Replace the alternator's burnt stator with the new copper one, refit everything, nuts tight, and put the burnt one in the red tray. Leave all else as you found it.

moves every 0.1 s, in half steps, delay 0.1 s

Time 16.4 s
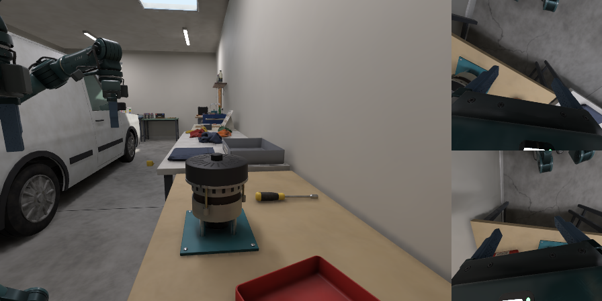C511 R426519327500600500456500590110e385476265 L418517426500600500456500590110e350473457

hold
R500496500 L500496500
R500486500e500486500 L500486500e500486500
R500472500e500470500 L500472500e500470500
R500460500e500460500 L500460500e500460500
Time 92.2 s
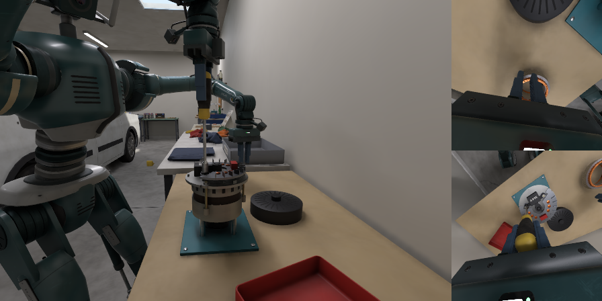C511 R492498381501600500490500600029e453458317 L522553455500600500409500458015e479474513

R499498502500392500500
R500490500500432500500
R500484500500482500500e498488503
R500486500500544500500
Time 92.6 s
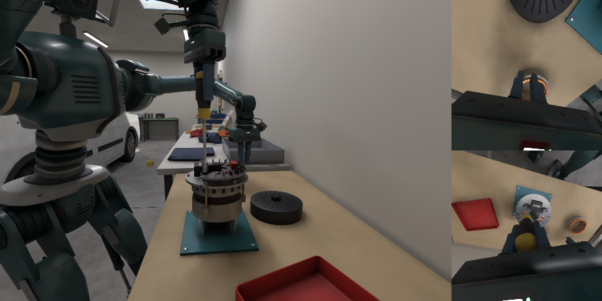C511 R492497381500600500443500582029e454459318 L522553455500600500409500458015e479474513

R499494502500590500500
R500498500500608500500
R500500500499612502500
R498500499499614502500e489476502
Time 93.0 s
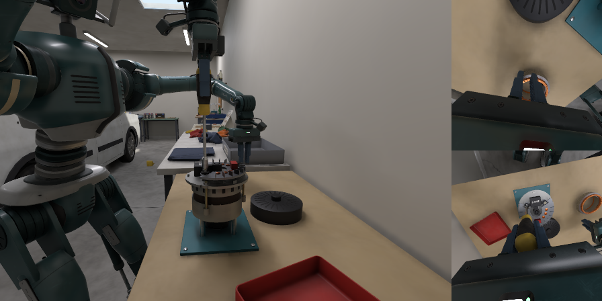C511 R492495381501600500503500600029e453456318 L522553455500600500409500458015e479474513

R500500500500612500500
R500500500500612500500
R500500500502612501500
R500500500502614501500e488474503
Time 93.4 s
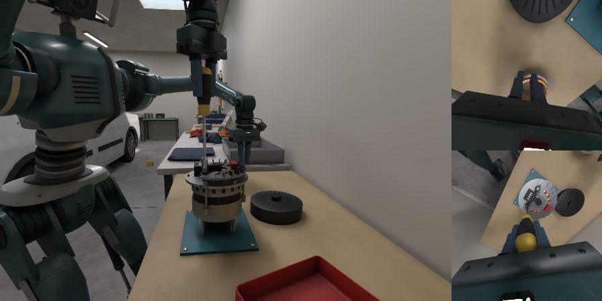C511 R492496381500600499583500556029e451451318 L522553455500600500409500458015e479474513

R498500499499614502500
R498500499499612502500
R500500500500612500500
R501500498499612502500e488474506
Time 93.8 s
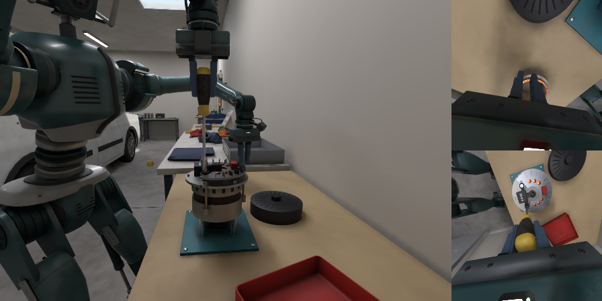C511 R492496381500600499597500477029e448446319 L522553455500600500409500458015e479475513

R500498500499614502500
R500500500500614500500
R498502499500612500500e484474508
R500500500500614503500
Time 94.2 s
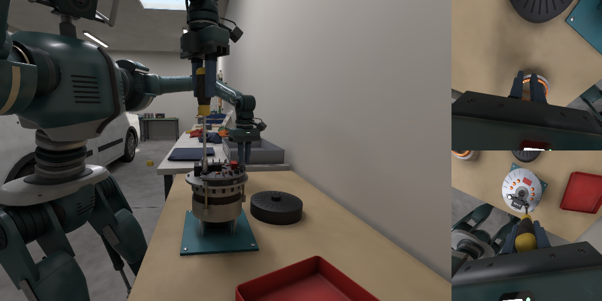C511 R492496381500600500556500417029e445440321 L522553455500600500409500458015e479474513

R500498500500612503500
R500498500499612502500e482468514
R500500500500612500500
R500500500500612500500
